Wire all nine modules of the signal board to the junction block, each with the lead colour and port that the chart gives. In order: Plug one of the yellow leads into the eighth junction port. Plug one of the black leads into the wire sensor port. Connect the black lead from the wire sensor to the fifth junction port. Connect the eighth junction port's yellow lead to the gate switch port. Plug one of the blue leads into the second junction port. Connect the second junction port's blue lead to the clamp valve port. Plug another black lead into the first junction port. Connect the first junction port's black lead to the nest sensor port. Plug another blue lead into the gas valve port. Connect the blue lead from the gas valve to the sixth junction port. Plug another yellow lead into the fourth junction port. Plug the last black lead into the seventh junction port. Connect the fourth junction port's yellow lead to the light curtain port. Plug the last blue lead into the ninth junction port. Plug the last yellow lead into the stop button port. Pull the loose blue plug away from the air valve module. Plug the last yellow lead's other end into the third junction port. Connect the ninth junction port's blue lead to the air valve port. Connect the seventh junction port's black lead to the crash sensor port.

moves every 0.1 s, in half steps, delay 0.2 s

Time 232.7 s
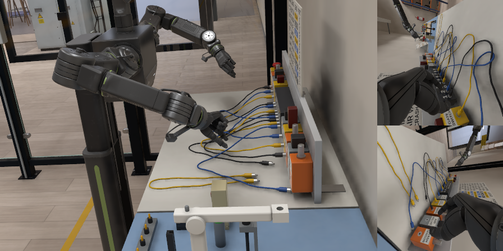C522 R511627531564577495512497599019t513518604i513561606m506537562r492534555l482533550e417565529 L536635723563577490512503599019t513482605i513439605m506463562r492467555l482467550e452572782

B499464499
B500479499
hold
hold
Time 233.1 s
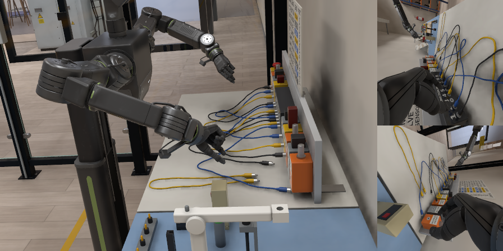C522 R507628512564577495512497599019t513518604i513561606m506537562r492534555l482533550e414565510 L533635704563577490512503599019t513482605i513439605m506463562r492467555l482467550e449572763

hold
hold
hold
hold
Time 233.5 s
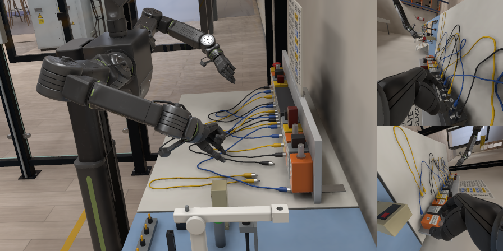C522 R508627513563577494512497599019t513518604i513561606m506537562r492534555l482533550e413564508 L534635706563577489513503599019t513482605i513439605m506463562r492467555l482467550e449572761

hold
hold
hold
L494504468
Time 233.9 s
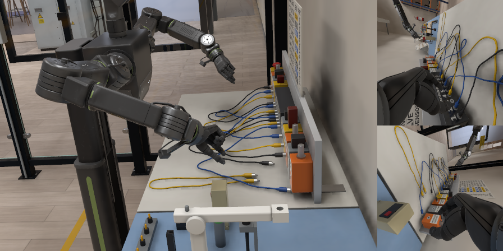C522 R508627512564577495512497599019t513518604i513561606m506537562r492534555l482533550e413565508 L534635704563577490513503599019t513482605i513439605m506463562r492467555l482467550e449572761

L492510430500502500500
L489516391
L487518373500504500500
L486518363
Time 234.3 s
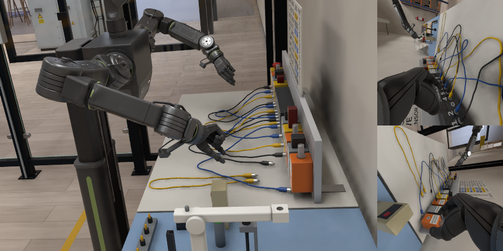C522 R507627512564577494512497599019t513518604i513561606m506537562r492534555l482533550e413565508 L533636699563577490513503599019t513482605i513439605m506463562r492467555l482467550e451573761

L485518361
L488518362
L490516362
L490516360
